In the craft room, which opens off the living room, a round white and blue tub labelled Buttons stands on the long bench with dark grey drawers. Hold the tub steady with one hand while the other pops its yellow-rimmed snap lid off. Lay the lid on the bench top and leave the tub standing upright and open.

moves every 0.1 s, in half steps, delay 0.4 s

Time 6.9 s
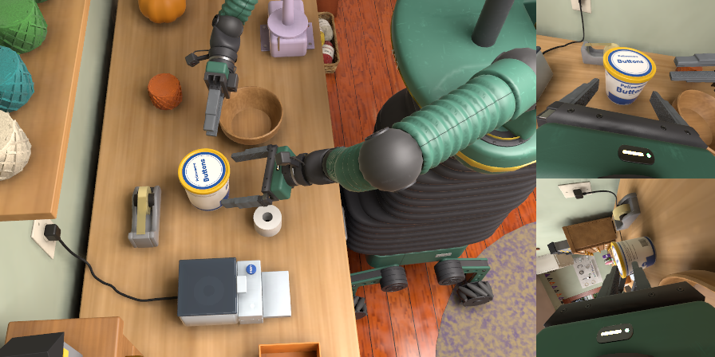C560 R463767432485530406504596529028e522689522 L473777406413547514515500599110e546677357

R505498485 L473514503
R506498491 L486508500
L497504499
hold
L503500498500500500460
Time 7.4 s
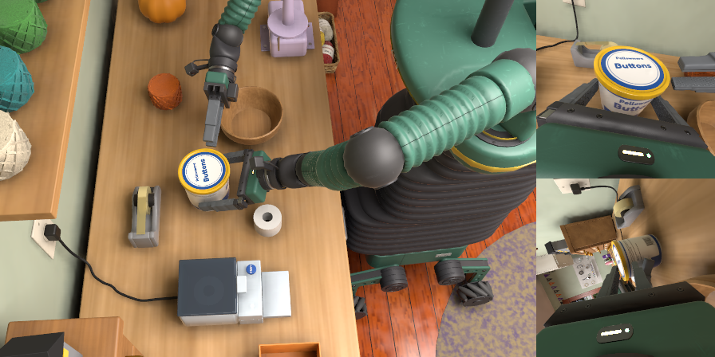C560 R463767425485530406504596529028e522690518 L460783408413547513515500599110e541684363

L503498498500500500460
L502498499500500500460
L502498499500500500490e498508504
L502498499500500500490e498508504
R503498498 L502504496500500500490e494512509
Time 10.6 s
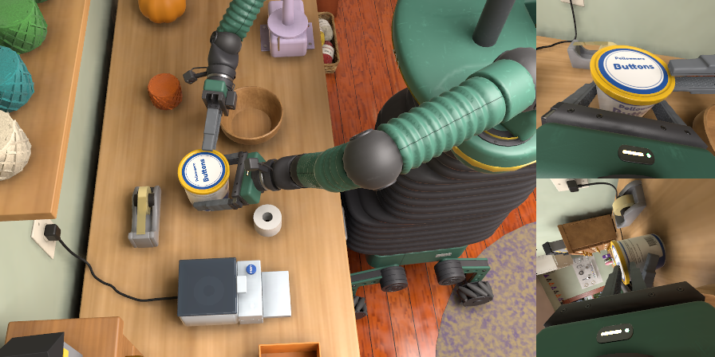C560 R462768421486529405505596529014e521693514 L457785408412545513515501599104e541687363

R503490493
R502482496
R503474498
R504478500
hold
hold
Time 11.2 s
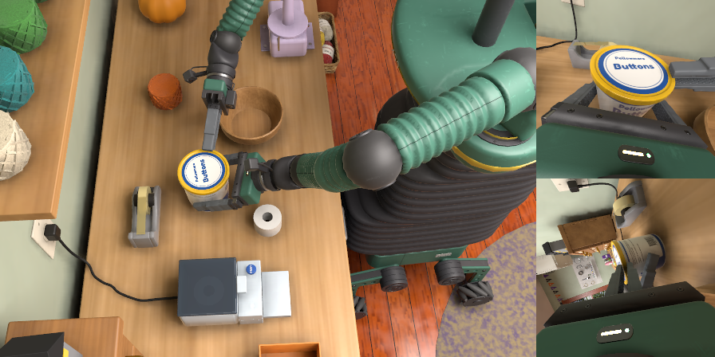C560 R462768421486530406505595530010e521692514 L457785408412545513515500599104e541687363

hold
R500502500
R501500497
R500488493 L506512501
R499470487 L506508501
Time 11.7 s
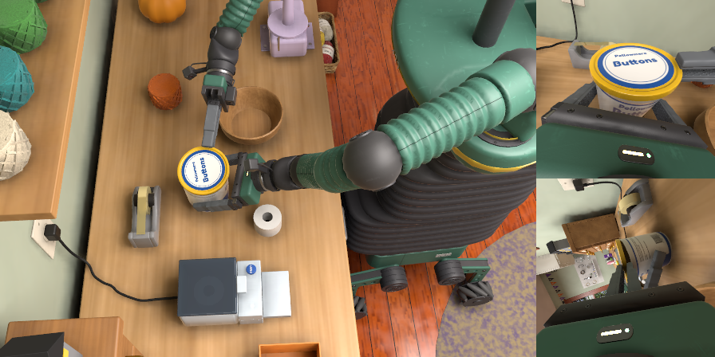C560 R463764421486529405505596528008e521690516 L457785408412545513515501599104e541687363

R499448487 L506504501
R500432496500502500500 L506500501
R486438526503512501500 L506498501
R469456555506522498500 L504498502502500499510
R458472575508530497500e517460537 L504498502
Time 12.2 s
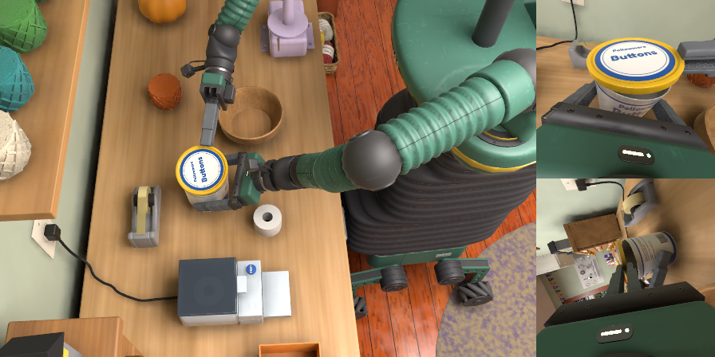C560 R462760419486529405505596529008e521688515 L457785408412546513515501599104e541687363

R454486580509532496500e514474534 L504500500500500500500
R454514580509532496500e513498535
R457540573511532498500 L507498496
R467570557508526497500 L526486493
R479588537506518498500 L550472489
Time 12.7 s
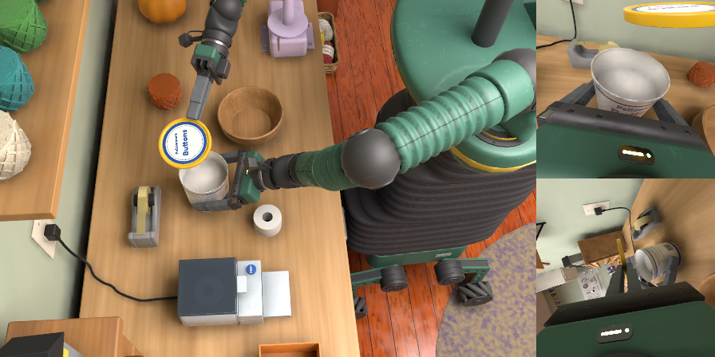C560 R454748431471534411512594532008e524673523 L457785408413547513515500599110e541686363

R489598524504512500500 L570460486
R496598517504508500500 L578454485
R499586513503506501500 L571454488e519460481
R499570510503506501500 L556458490e516468488
R503552508 L538466492e509476496
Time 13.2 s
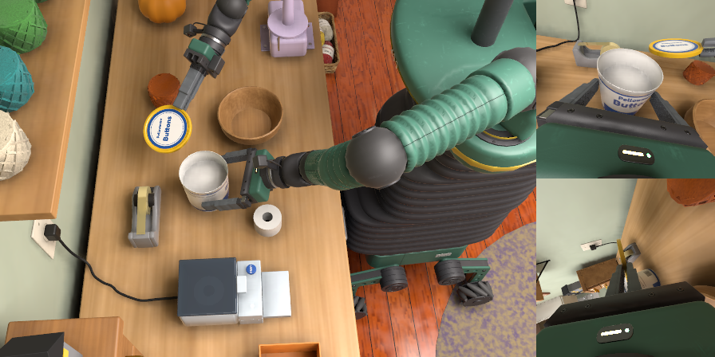C560 R444764447453541422522591535008e527680532 L464781407413547513515500599110e542683361

R506540506 L525478494
R508532505 L512490497
R508530505
R509532503
R508528502
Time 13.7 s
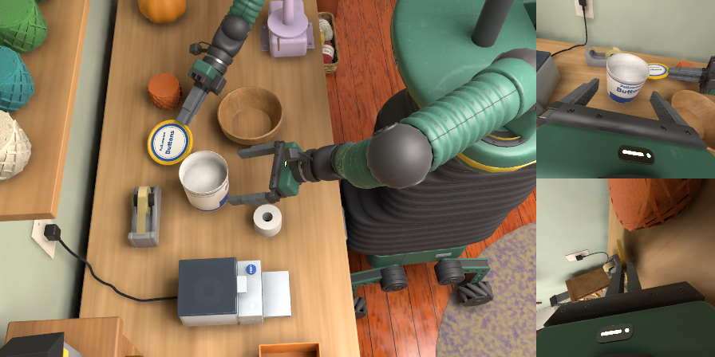C560 R443783451450542424523591535008e526697530 L479770405413547513515500599110e548672355

R506518498
L502500496
hold
hold
hold
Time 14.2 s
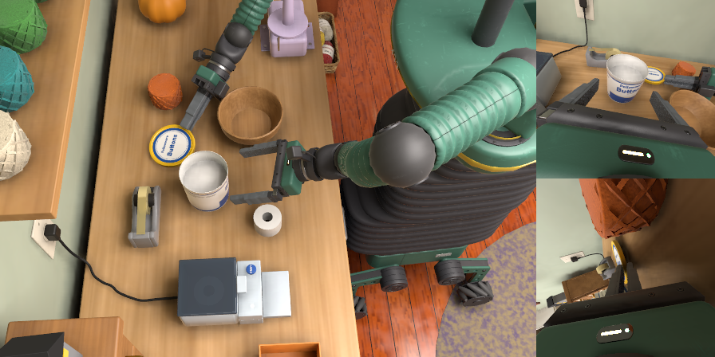C560 R444790452450542424523591535009e527703529 L479770405413547513515500599110e549671355

R506498498502500499510
R507496500502502499509
R512496511
R520492523500500500500
R525474532
R524454530
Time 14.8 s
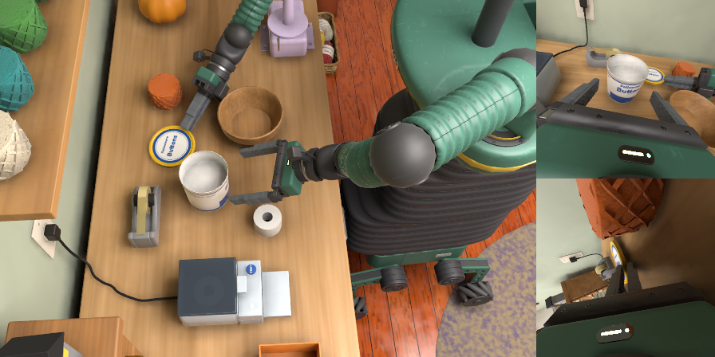C560 R444790452450542424523591535015e527703529 L479770405413547513515500599110e549671355

R524442527
R522440524e506446520
R518450517
R511464510
R507482503
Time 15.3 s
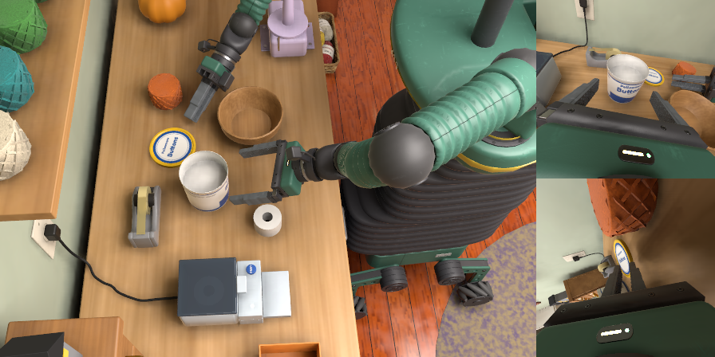C560 R448785458450542425523591535018e529698537 L479770405413547513515500599110e549671355

R506494498
hold
hold
hold
hold
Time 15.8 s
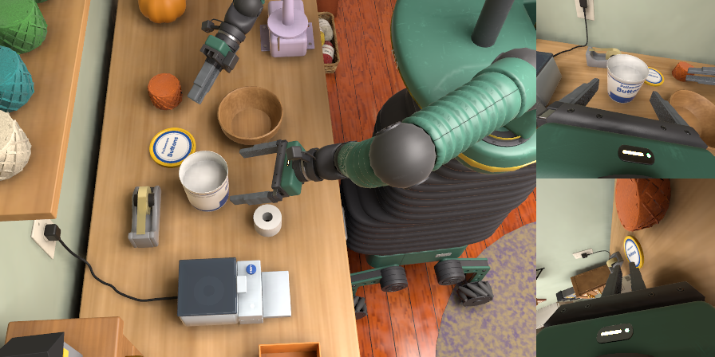C560 R451774462450543425524590536018e532687542 L479770405413547513515500599110e549671355

R505498497
R508498497
hold
R505498497
hold
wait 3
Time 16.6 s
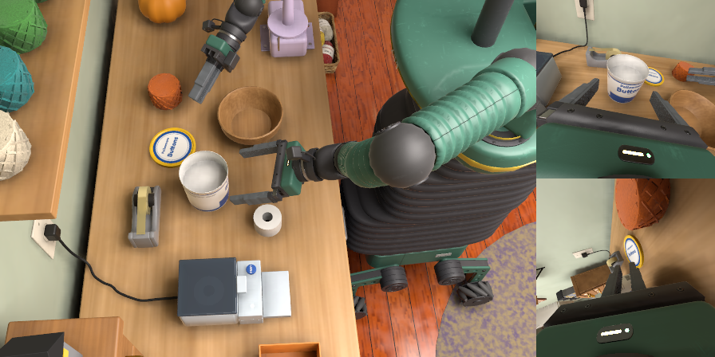C560 R451774463450542425523591535018e532687543 L479770405413547513515500599110e549671355

hold
hold
hold
hold
hold
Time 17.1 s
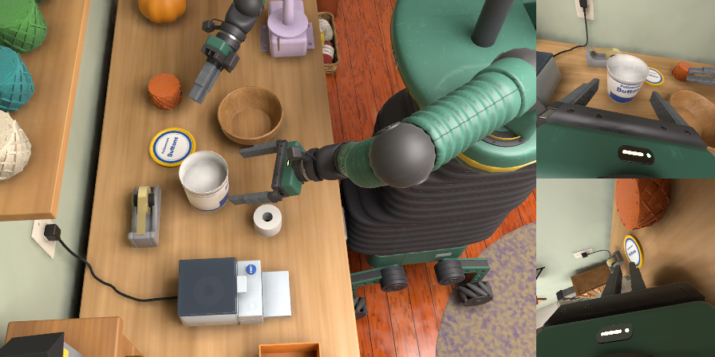C560 R451774462450542425523591535018e532687543 L479770405413547513515500599110e549671355

hold
hold
hold
hold
hold
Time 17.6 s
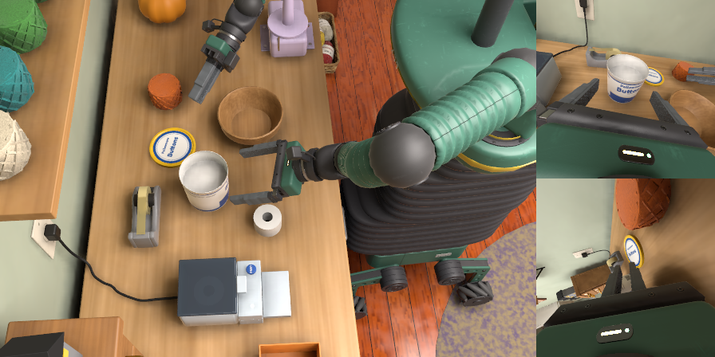C560 R451774462450542425523591535018e532687543 L479770405413547513515500599110e549671355

done
